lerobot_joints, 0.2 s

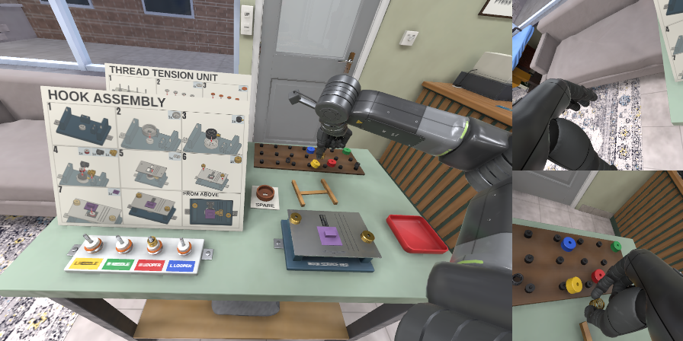R joints 138 74 -118 110 -115 100 -86, 466 -469 96, 1 -1 -100, 42 -91 1, 2, tips 15 35 124, 16 60 125, 6 44 69, -9 40 62, -21 39 56. L joints 132 68 -67 100 92 -109 32, 419 369 313, 0 0 -100, -100 0 0, 96, tips 15 12 123, 21 -106 124, 4 -106 125, -13 -107 122, -28 -104 102. Torso joints 184. Base. Head -29 32. Camera 152 -44 416, 65 -41 -64, -48 -88 8
{"right_j1.pos": 138.3, "right_j2.pos": 73.8, "right_j3.pos": -118.2, "right_j4.pos": 110.1, "right_j5.pos": -114.8, "right_j6.pos": 99.9, "right_j7.pos": -85.6, "right_grip.pos": 2, "right_thumb_x.pos": 15.0, "right_thumb_y.pos": 35.2, "right_thumb_z.pos": 123.9, "right_index_x.pos": 15.7, "right_index_y.pos": 60.0, "right_index_z.pos": 124.6, "right_middle_x.pos": 6.2, "right_middle_y.pos": 43.6, "right_middle_z.pos": 69.5, "right_ring_x.pos": -9.4, "right_ring_y.pos": 40.3, "right_ring_z.pos": 61.9, "right_little_x.pos": -20.9, "right_little_y.pos": 39.4, "right_little_z.pos": 55.8, "left_j1.pos": 131.8, "left_j2.pos": 67.8, "left_j3.pos": -67.1, "left_j4.pos": 100.0, "left_j5.pos": 91.7, "left_j6.pos": -108.9, "left_j7.pos": 32.2, "left_grip.pos": 100, "left_thumb_x.pos": 15.1, "left_thumb_y.pos": 12.0, "left_thumb_z.pos": 123.1, "left_index_x.pos": 21.1, "left_index_y.pos": -105.7, "left_index_z.pos": 124.2, "left_middle_x.pos": 4.0, "left_middle_y.pos": -106.2, "left_middle_z.pos": 125.3, "left_ring_x.pos": -12.5, "left_ring_y.pos": -106.9, "left_ring_z.pos": 121.5, "left_little_x.pos": -28.1, "left_little_y.pos": -104.4, "left_little_z.pos": 102.2, "t1.pos": 184.2, "forward.pos": 0.0, "left.pos": 0.0, "turn_left.pos": 0.0, "pan.pos": -28.9, "tilt.pos": 32.1}

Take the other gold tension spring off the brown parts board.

{"right_j1.pos": 140.9, "right_j2.pos": 71.4, "right_j3.pos": -115.4, "right_j4.pos": 119.4, "right_j5.pos": -108.8, "right_j6.pos": 105.2, "right_j7.pos": -80.4, "right_grip.pos": 0, "right_thumb_x.pos": 15.0, "right_thumb_y.pos": 36.7, "right_thumb_z.pos": 123.8, "right_index_x.pos": 15.6, "right_index_y.pos": 59.3, "right_index_z.pos": 124.4, "right_middle_x.pos": 6.1, "right_middle_y.pos": 43.5, "right_middle_z.pos": 69.5, "right_ring_x.pos": -9.5, "right_ring_y.pos": 40.2, "right_ring_z.pos": 62.2, "right_little_x.pos": -21.0, "right_little_y.pos": 39.4, "right_little_z.pos": 56.0, "left_j1.pos": 131.8, "left_j2.pos": 67.8, "left_j3.pos": -67.1, "left_j4.pos": 100.0, "left_j5.pos": 91.7, "left_j6.pos": -108.9, "left_j7.pos": 32.2, "left_grip.pos": 100, "left_thumb_x.pos": 15.1, "left_thumb_y.pos": 12.0, "left_thumb_z.pos": 123.1, "left_index_x.pos": 21.1, "left_index_y.pos": -105.7, "left_index_z.pos": 124.2, "left_middle_x.pos": 4.0, "left_middle_y.pos": -106.2, "left_middle_z.pos": 125.3, "left_ring_x.pos": -12.5, "left_ring_y.pos": -106.9, "left_ring_z.pos": 121.5, "left_little_x.pos": -28.1, "left_little_y.pos": -104.4, "left_little_z.pos": 102.2, "t1.pos": 184.1, "forward.pos": 0.0, "left.pos": 0.0, "turn_left.pos": 0.0, "pan.pos": -28.9, "tilt.pos": 32.1}
